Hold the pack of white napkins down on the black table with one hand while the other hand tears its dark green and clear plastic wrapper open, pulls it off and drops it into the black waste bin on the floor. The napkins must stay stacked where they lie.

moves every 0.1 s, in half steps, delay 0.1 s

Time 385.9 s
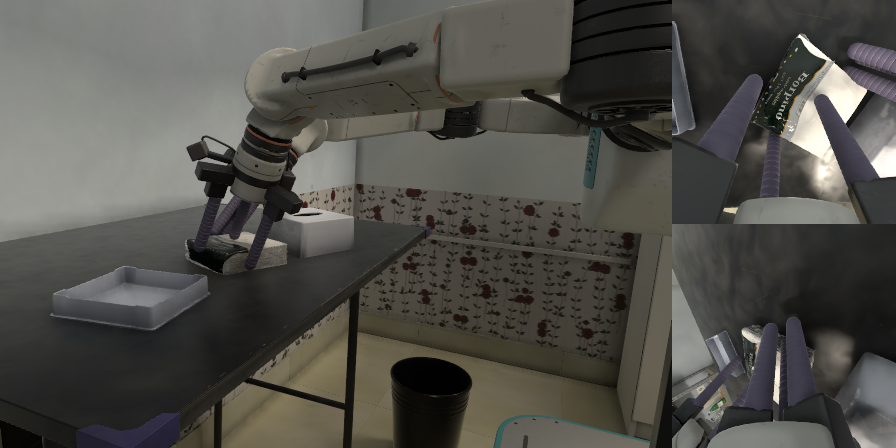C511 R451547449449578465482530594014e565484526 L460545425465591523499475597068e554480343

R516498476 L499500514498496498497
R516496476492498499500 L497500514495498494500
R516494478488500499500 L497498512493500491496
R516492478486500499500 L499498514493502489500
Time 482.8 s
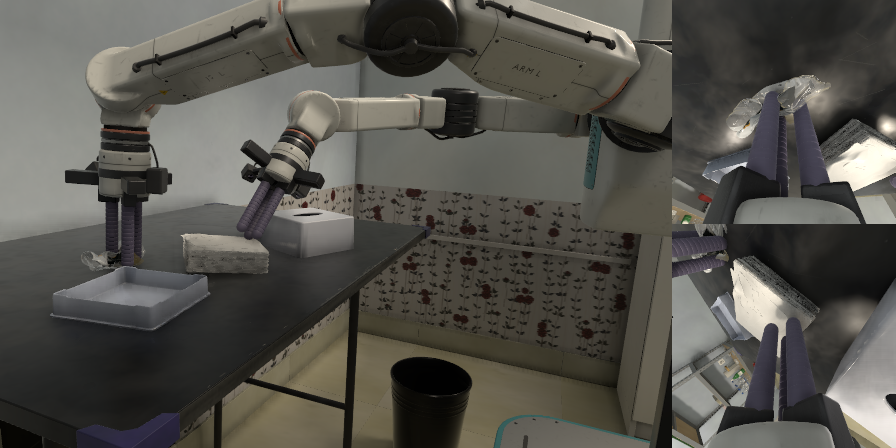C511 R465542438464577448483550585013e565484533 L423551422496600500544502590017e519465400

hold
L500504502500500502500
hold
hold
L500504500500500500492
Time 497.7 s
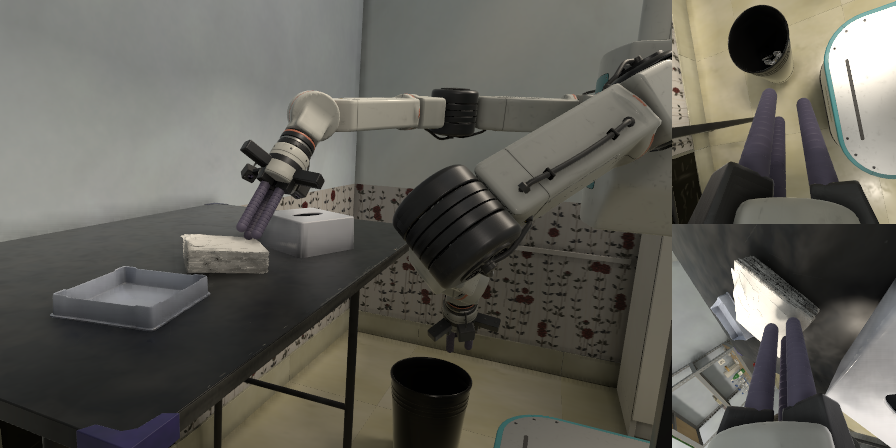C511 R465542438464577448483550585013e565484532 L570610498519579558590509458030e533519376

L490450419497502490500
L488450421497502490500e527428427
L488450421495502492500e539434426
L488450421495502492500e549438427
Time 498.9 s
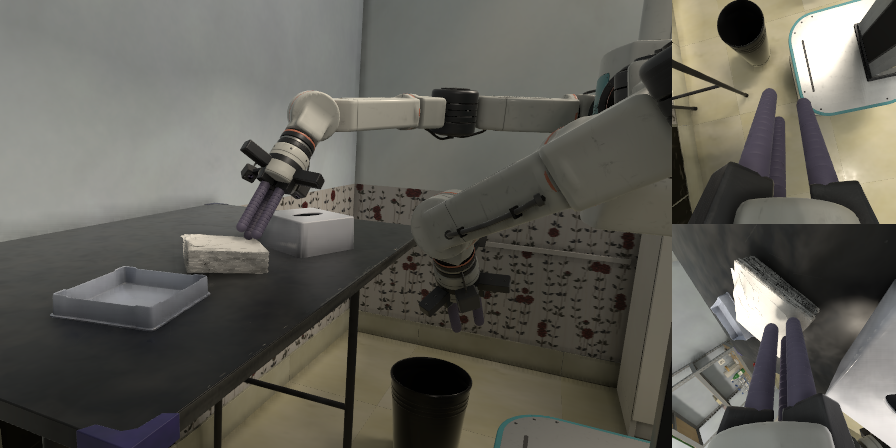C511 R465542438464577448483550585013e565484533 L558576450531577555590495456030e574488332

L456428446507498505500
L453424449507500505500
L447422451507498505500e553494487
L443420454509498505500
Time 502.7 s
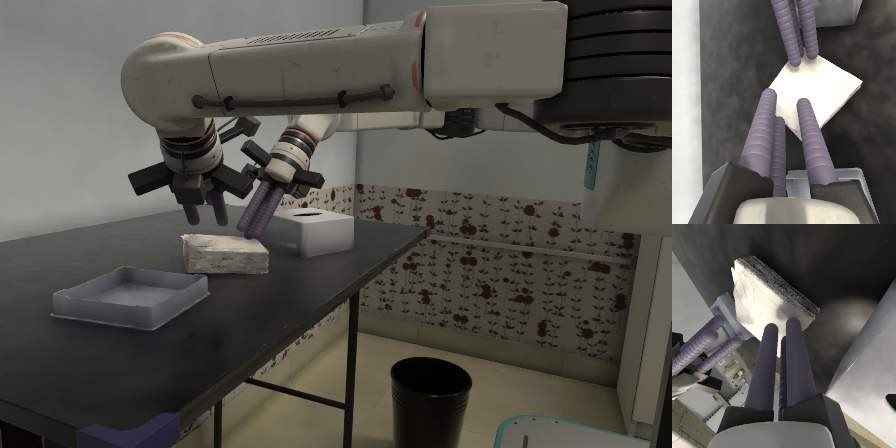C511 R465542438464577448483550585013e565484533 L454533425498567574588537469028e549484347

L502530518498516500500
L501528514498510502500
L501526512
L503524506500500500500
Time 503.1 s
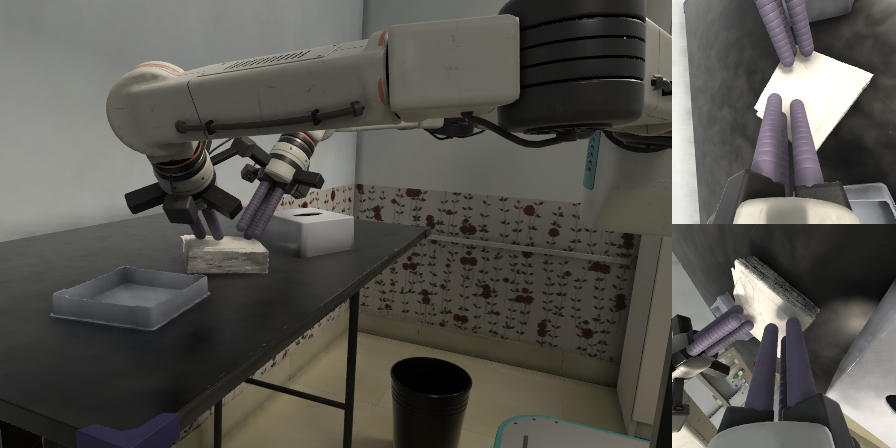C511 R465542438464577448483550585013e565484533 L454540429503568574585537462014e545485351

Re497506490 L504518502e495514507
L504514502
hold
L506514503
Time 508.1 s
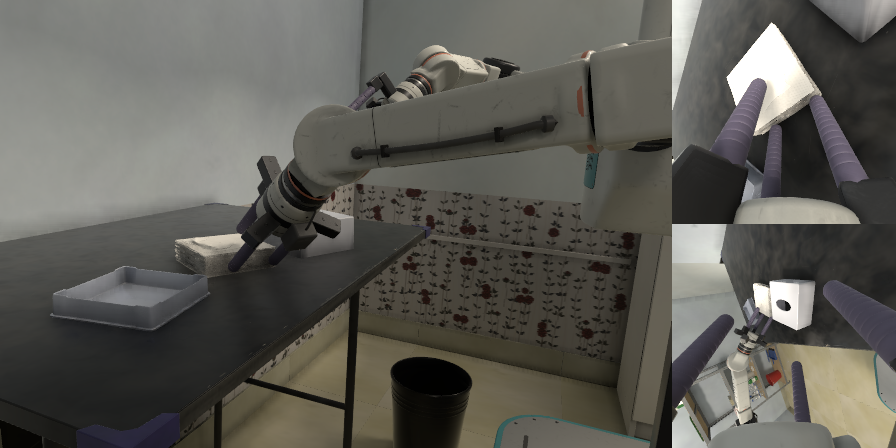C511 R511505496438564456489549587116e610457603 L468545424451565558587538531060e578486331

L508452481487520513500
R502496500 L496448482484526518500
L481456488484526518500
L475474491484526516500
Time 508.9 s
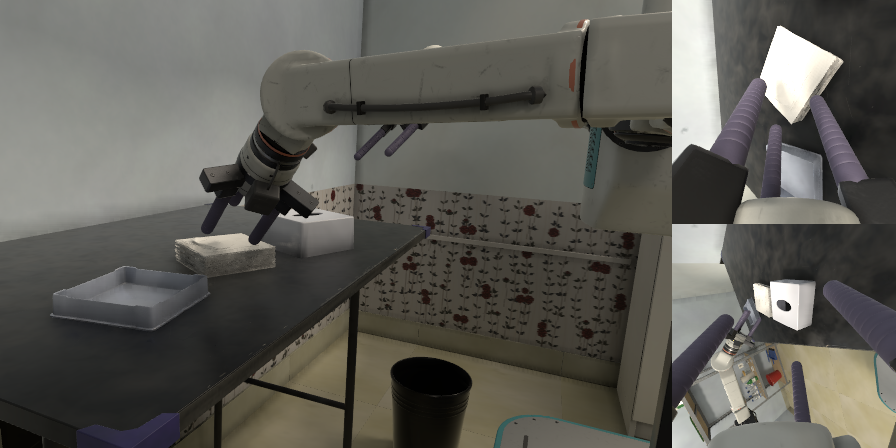C511 R511505496438564456489549587116e610457603 L461533418456567560579560490060e574486332

L473492493484524518500
L473494495484524518500
L474496497484526518500
L474498499484526518500
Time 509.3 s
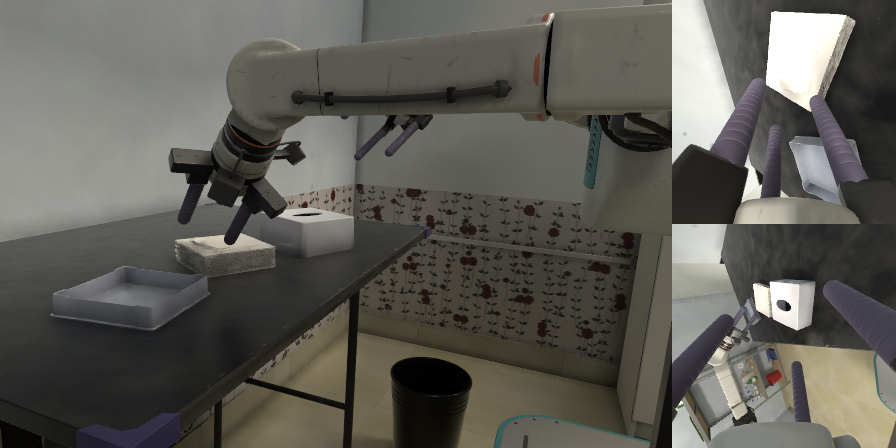C511 R511505496438564456489549587116e610457603 L455532417459569560566567468060e568485335

L474498499486526518500
L472504501486526518500
L472514505486526518500
L483534506487524515500
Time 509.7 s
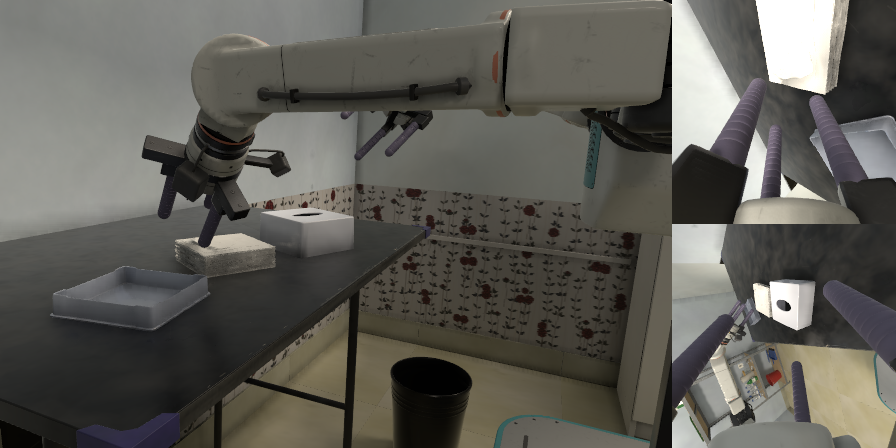C511 R511505496437564456489549587116e610457603 L448534416462570560548570448060e561485338

L495548507489520513500
L507536507495512509500
L513510509
L517498506
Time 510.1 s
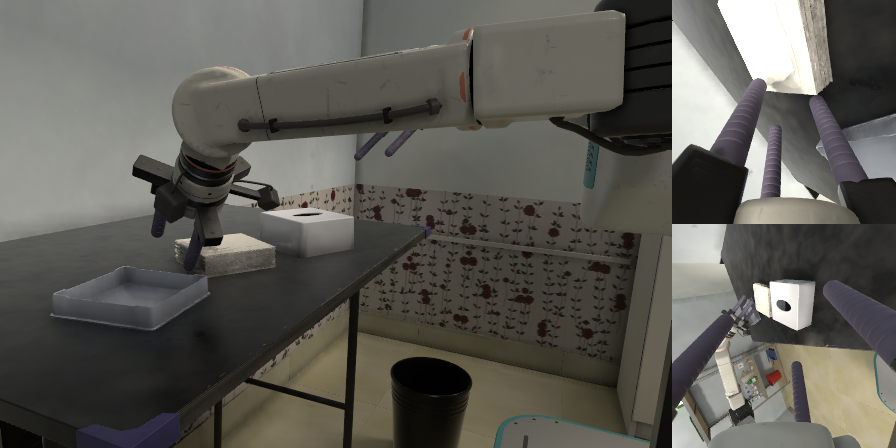C511 R511505496438564456489549587116e610457603 L447542418464571561536570439060e560485339

L519496504
L520498502
L520498502
L522496502
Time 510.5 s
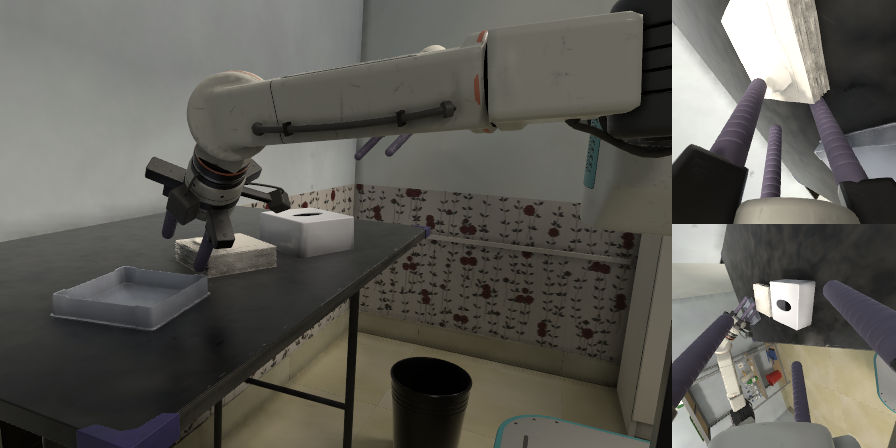C511 R511505496438564456489549586116e610457603 L451542419464571560536570439060e563485338

L522496504
L522496504
L523498506
L519498506
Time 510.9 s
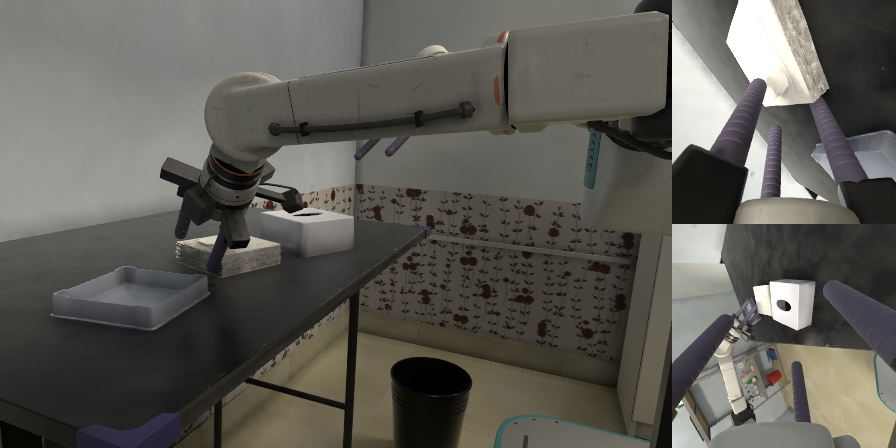C511 R511505496438564456489549586116e610457603 L455542419464571560536570439060e566486336

L515496507
L510496503
hold
L502498500
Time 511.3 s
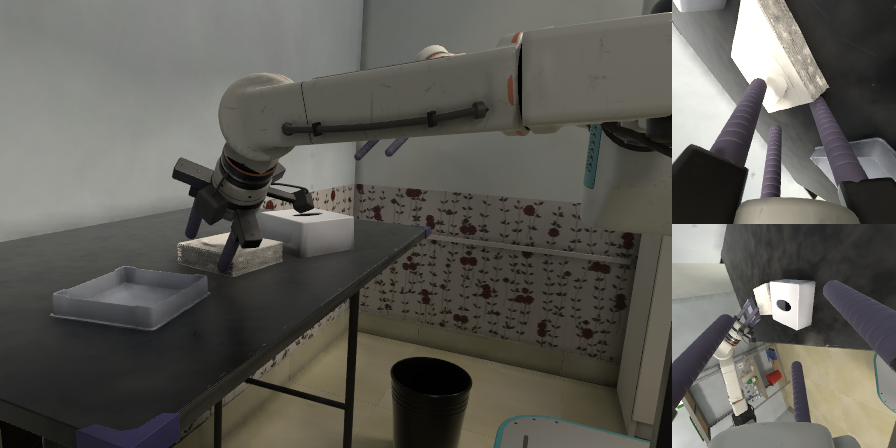C511 R511505496438564456489549586116e610457603 L458542420464571560536570439060e567486335

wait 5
L502496502
hold
hold
hold
L509460487
L517426474500498500540
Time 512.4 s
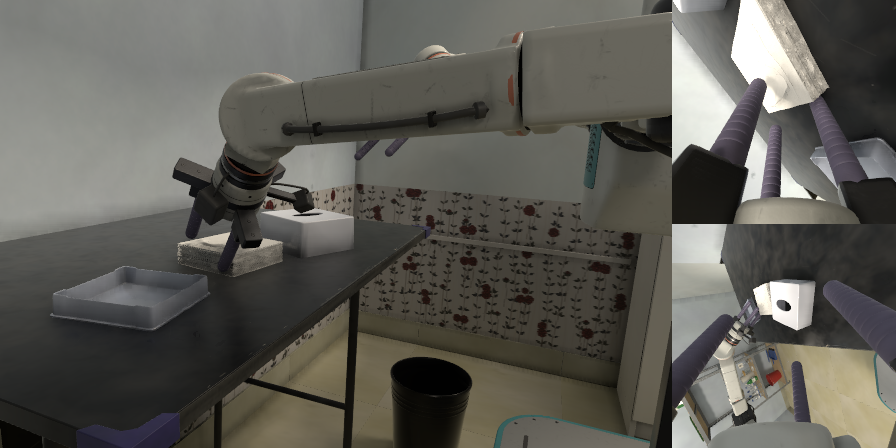C511 R511505496438564456489549586116e610457603 L458541420464571560536570439060e568486335

L525418471502494500540
Re498500498 L528426475504490498540e533492487
L530436475509482493532
L533446472511476491500
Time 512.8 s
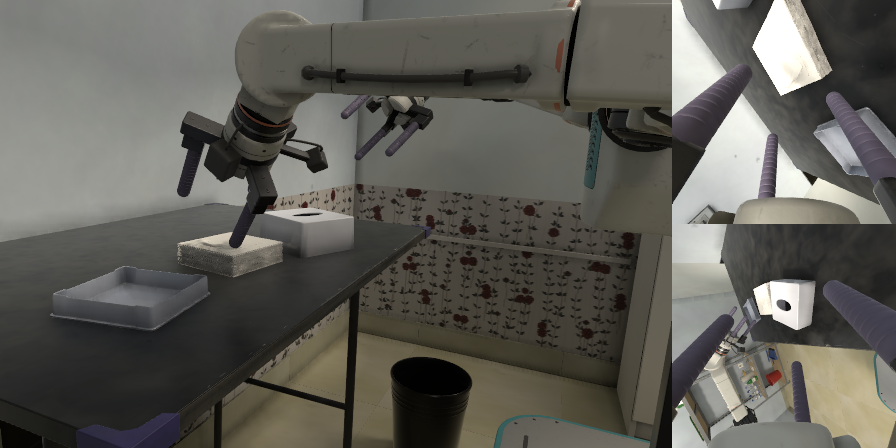C511 R511505496437564456489549586116e610457603 L463524413461570560541571443108e577485331

L535448470513474493500
L537454470513474493500
L537458470511472493500
L537462472511472493500
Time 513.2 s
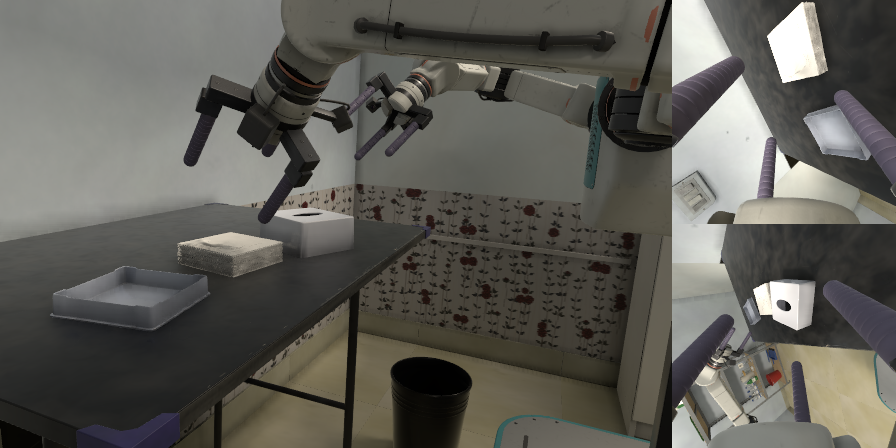C511 R511505496438564456489549586116e610457603 L470514406453567557555573460116e589486328

L537466472511474493500
L535472472511476493500e548500493
L522482484508484495500e532496495
L510492495
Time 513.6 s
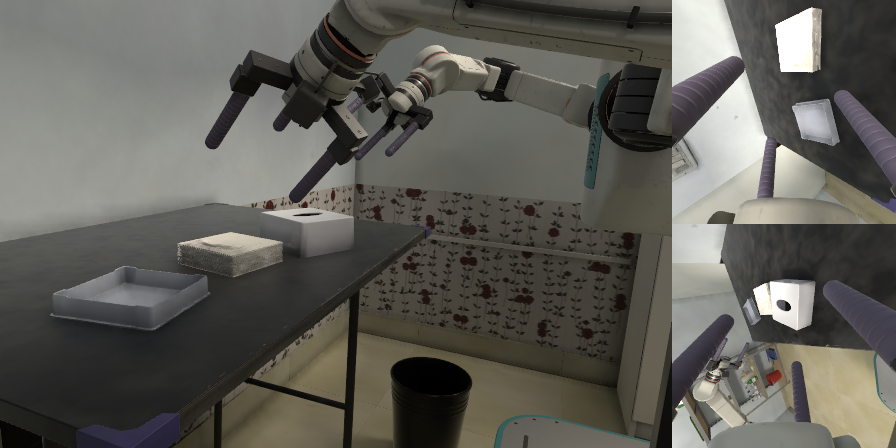C511 R511505496438564456489549586116e610457603 L477508401446565553564573476116e598486326

hold
hold
hold
hold
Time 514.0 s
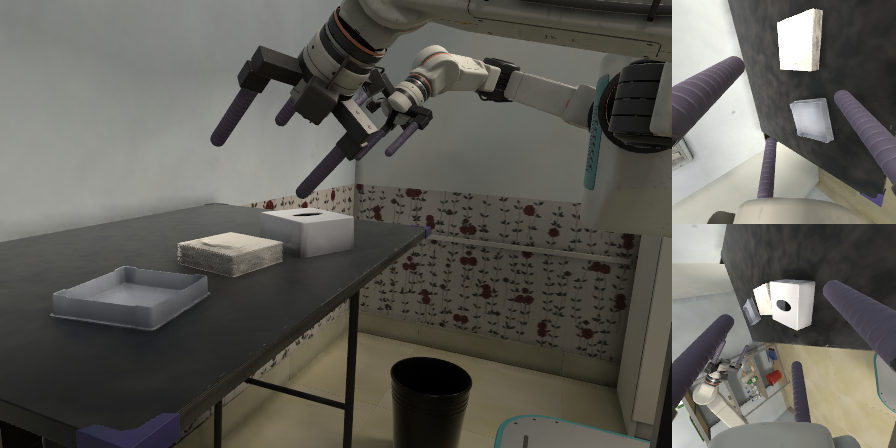C511 R511505496438564456489549586116e610457603 L477507400445565553566572479116e600486326

L502498502
hold
hold
hold
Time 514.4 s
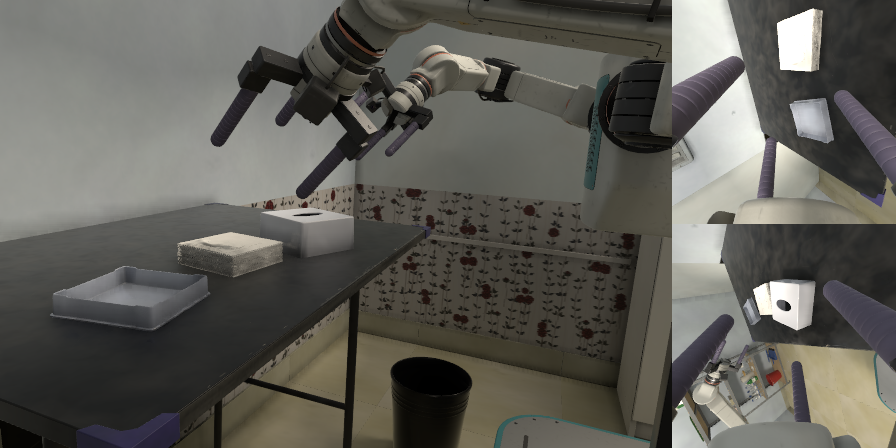C511 R511505496438564456489549586116e610457603 L477507400445565553566572479116e600486326

hold
hold
hold
hold
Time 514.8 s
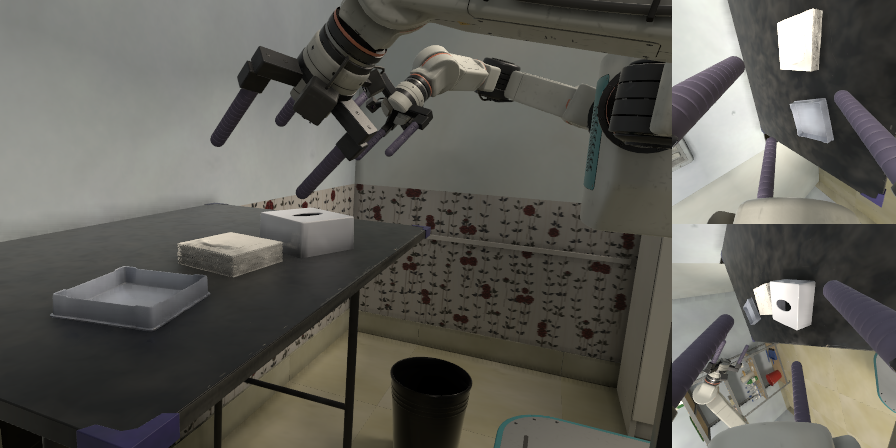C511 R511505496438564456489549586116e610457603 L477507400445565553566572479116e600486326

done
